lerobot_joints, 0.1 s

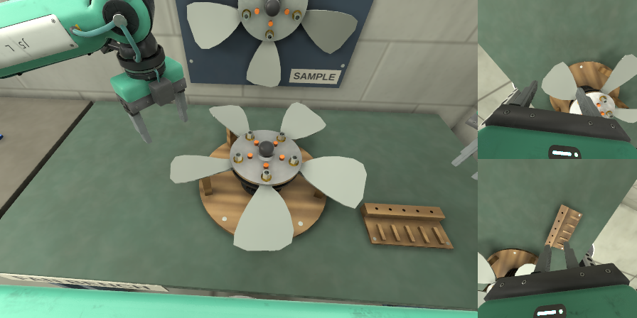R joints 117 85 -99 125 -77 103 99, 407 -422 206, 0 1 -100, -85 -53 -1, 26. L joints 102 45 -82 120 -75 100 -55, 468 172 229, 0 0 -100, 76 -66 0, 80. Torso joints 607. Base. Head 3 50. Camera 131 3 532, 64 3 -77, 5 -100 0
{"right_j1.pos": 117.3, "right_j2.pos": 84.9, "right_j3.pos": -99.3, "right_j4.pos": 125.0, "right_j5.pos": -77.2, "right_j6.pos": 102.5, "right_j7.pos": 99.2, "right_grip.pos": 24, "left_j1.pos": 101.8, "left_j2.pos": 45.3, "left_j3.pos": -81.9, "left_j4.pos": 119.5, "left_j5.pos": -74.7, "left_j6.pos": 100.0, "left_j7.pos": -54.8, "left_grip.pos": 73, "t1.pos": 607.2, "forward.pos": 0.0, "left.pos": 0.0, "turn_left.pos": 0.0, "pan.pos": 2.8, "tilt.pos": 49.9}

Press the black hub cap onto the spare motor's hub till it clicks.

{"done": true}
